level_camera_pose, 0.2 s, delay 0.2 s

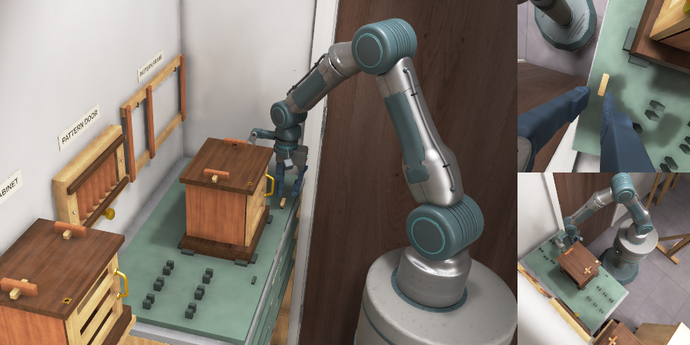R 113 911 1402, 0 100 0, -97 0 25, 24. Base. Camera 967, 2 52 85, 100 -5 0
R528728601500600500403500525024 B500500500

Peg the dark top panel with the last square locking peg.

R528734601500600500403500524024
